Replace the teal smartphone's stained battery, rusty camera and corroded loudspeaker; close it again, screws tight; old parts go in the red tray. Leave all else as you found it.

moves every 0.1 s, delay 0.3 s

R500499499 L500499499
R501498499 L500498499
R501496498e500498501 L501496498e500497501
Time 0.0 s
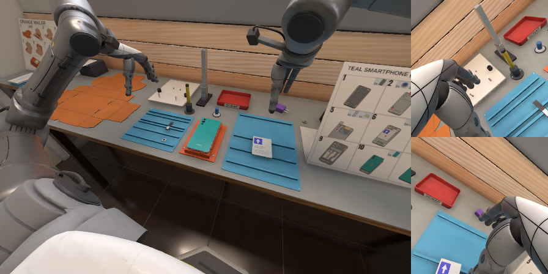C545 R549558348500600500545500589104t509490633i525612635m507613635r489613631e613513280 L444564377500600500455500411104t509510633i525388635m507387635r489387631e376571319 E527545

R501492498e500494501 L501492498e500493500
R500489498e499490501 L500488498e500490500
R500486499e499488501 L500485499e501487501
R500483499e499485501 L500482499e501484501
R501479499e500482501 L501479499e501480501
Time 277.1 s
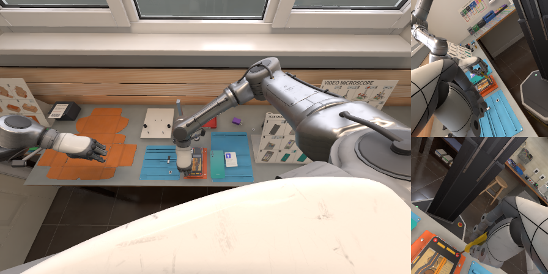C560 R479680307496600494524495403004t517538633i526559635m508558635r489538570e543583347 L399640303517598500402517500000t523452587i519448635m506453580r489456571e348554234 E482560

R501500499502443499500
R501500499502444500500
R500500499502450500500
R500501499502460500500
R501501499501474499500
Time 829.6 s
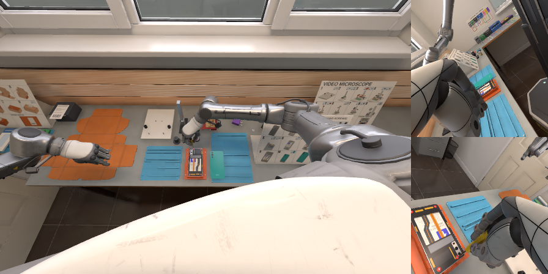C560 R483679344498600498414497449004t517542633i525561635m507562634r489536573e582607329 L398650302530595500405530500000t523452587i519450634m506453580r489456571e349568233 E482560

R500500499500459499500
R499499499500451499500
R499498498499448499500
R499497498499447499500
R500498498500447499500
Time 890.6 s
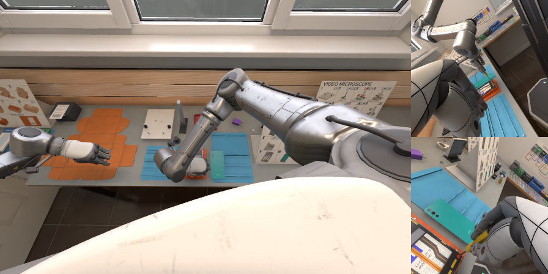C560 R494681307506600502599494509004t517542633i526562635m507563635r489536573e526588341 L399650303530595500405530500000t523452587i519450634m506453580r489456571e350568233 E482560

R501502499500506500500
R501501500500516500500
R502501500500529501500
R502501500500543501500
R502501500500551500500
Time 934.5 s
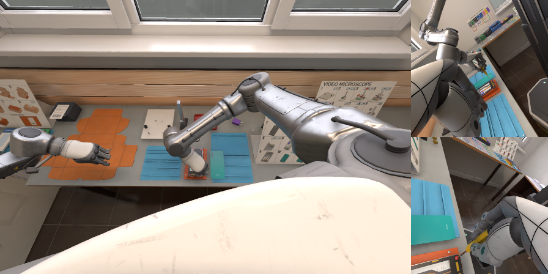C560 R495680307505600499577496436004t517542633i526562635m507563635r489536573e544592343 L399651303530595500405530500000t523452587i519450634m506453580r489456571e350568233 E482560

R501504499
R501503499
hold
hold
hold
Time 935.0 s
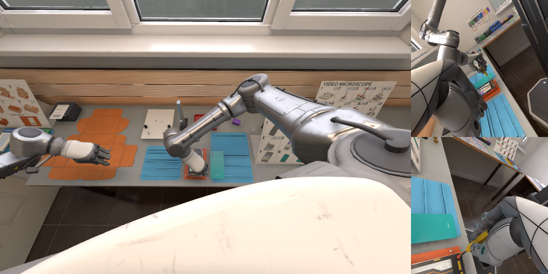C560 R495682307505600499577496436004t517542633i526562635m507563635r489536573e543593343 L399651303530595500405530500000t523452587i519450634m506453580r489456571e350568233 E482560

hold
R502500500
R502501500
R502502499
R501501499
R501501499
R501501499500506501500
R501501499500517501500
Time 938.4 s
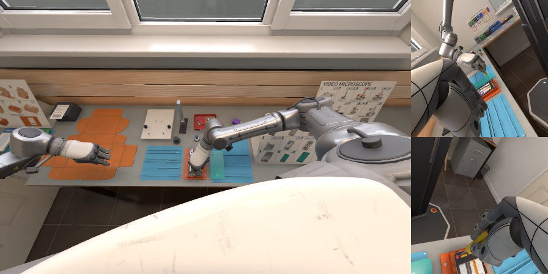C560 R494679307499600497434498425004t517542633i526562635m507563635r489536573e592602329 L398650303530595500405530500000t523452587i519450634m506453580r489456571e349568233 E482560

R500499499499454499500
R500499498499450499500
R500498498499449499500
R500498498499449499500
R501499499499451498500
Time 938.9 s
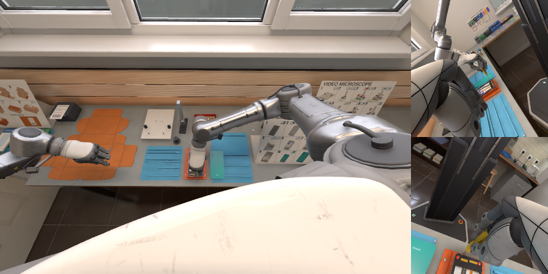C560 R495680306501600497499497400004t517542633i526562635m507563635r489536573e570596340 L398651303530595500405530500000t523452587i519450634m506453580r489456571e349568233 E482560

R501499499499456498500
R501499499500467499500
R501499499500479499500
R502500499501490499500
hold
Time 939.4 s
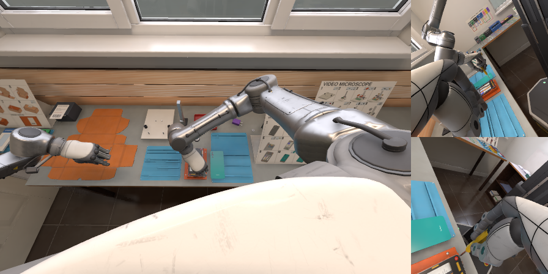C560 R495679306504600498570495429004t517542633i526562635m507563635r489536573e547593343 L399651303530595500405530500000t523452587i519450634m506453580r489456571e350568233 E482560

R501499499
R501499499500500500500
hold
R500499500
R499500500
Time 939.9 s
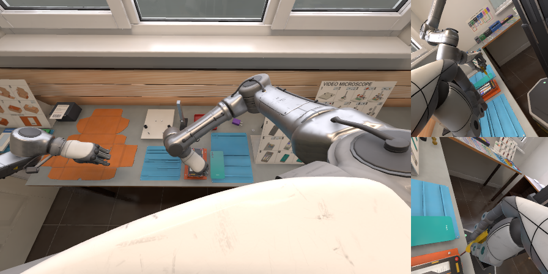C560 R495680306505600499576495436004t517542633i526562635m507563635r489536573e544593343 L399651303530595500405530500000t523452587i519450634m506453580r489456571e350568233 E482560

R499502500
R501503500
R502504500
R502504499
R501503499
hold
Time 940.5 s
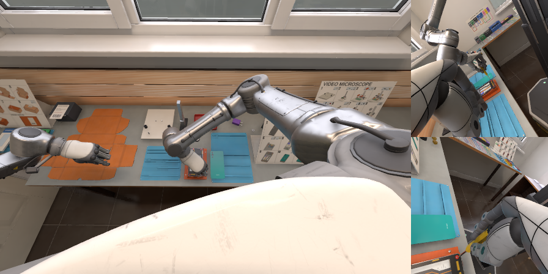C560 R494681307505600499576495436004t517542633i526562635m507563635r489536573e544594342 L399651303530595500405530500000t523452587i519450634m506453580r489456571e350568233 E482560

hold
hold
hold
R502499500
hold
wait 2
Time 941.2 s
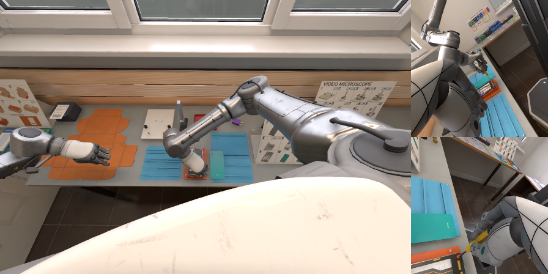C560 R494682307505600499576495436004t517542633i526562635m507563635r489536573e543594342 L399651303530595500405530500000t523452587i519450634m506453580r489456571e350568233 E482560

hold
hold
hold
R501501499
hold
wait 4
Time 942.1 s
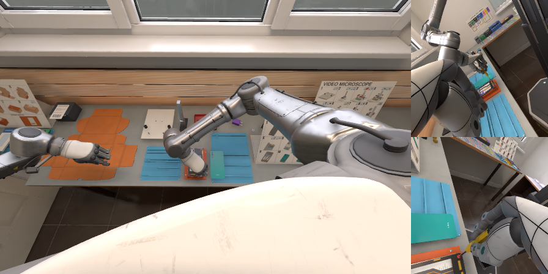C560 R494682307505600499576495436004t517542633i526562635m507563635r489536573e543594342 L399651303530595500405530500000t523452587i519450634m506453580r489456571e350568233 E482560

hold
R501500500
hold
R502500499500506500500
R502500499500516500500
R502500500500530500500
R501501500500544501500
R502501500500552501500
R503501500501555501500
R503501500501556501500
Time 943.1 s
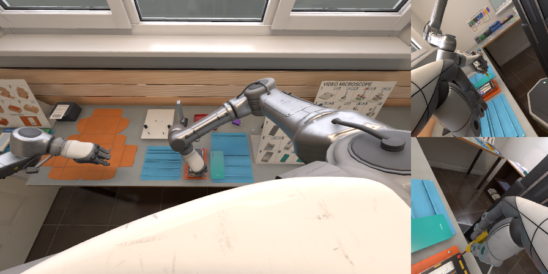C560 R495682307505600497553495415004t517542633i526562635m507563635r489536573e550596342 L399651303530595500405530500000t523452587i519450634m506453580r489456571e350568233 E482560

R502501499501556501500
R502501499501550501500
R502501499501539501500
R502501499501525501500
R501501500501512501500
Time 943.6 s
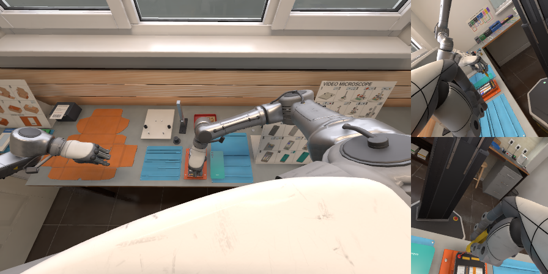C560 R494683307502600496459497409004t517542633i526562635m507563634r489536573e579601335 L398650303530595500405530500000t523452587i519450634m506453580r489456571e349568233 E482560

hold
hold
hold
R501497499
R502494499
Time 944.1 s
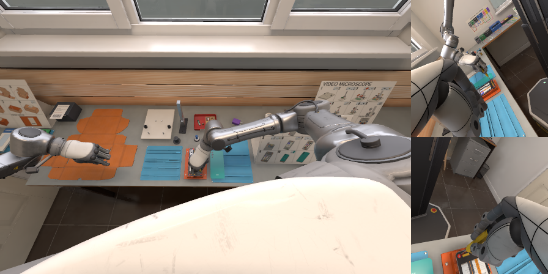C560 R494683307500600497433497426004t517542633i526562635m507563634r489536573e591604328 L398651303530595500405530500000t523452587i519450634m506453580r489456571e349568233 E482560

R501492499
R501493499
R501495499
hold
hold
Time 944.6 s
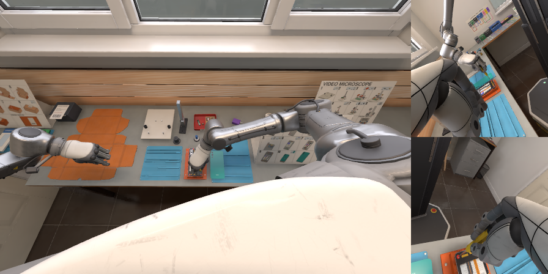C560 R494680307499600497433497426004t517542633i526562635m507563635r489536573e592603328 L398650303530595500405530500000t523452587i519450634m506453580r489456571e349568233 E482560

hold
R501499499500493500500
R501499499500484500500
R500500499500472500500
R500500499500461499500
R500499499500453499500
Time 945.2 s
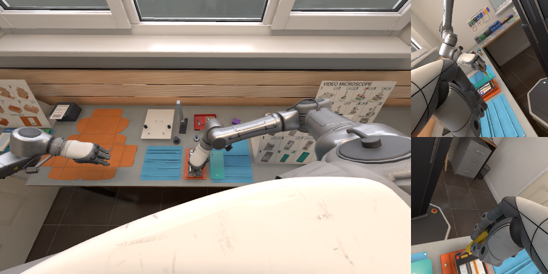C560 R494680307500600497438497421004t517542633i526562635m507563635r489536573e589602331 L398650303530595500405530500000t523452587i519450634m506453580r489456571e349568233 E482560

R500498499500449499500
R501498498500447498500
R501499498500448498500
R501499498500451498500
R501499499501457499500
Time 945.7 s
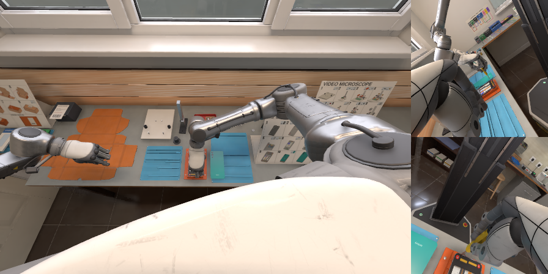C560 R494680306502600498510498400004t517542633i526562635m507563635r489536573e564596341 L398651302530595500405530500000t523452587i519450634m506453580r489456571e350568233 E482560

R501499499501469499500
R502500499501481499500
R502500499500491499500
hold
hold
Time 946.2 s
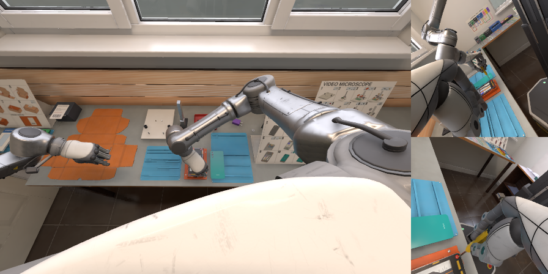C560 R495680306503600501571498430004t517542633i526562635m507563635r489536573e547594343 L399651303530595500405530500000t523452587i519450634m506453580r489456571e350568233 E482560

hold
R500499501498500499500
R500500502497500499500
R500502502497500499500
R501503500
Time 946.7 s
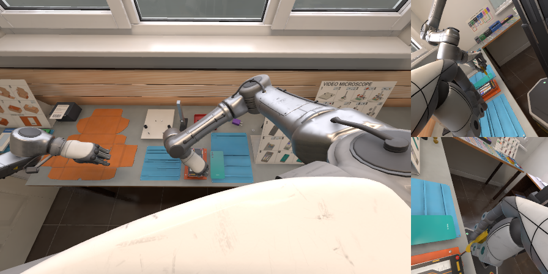C560 R495680306504600501577497436004t517542633i526562635m507563635r489536573e545593342 L399651303530595500405530500000t523452587i519450634m506453580r489456571e350568233 E482560

R501504500
R502504499
hold
R501500499
hold
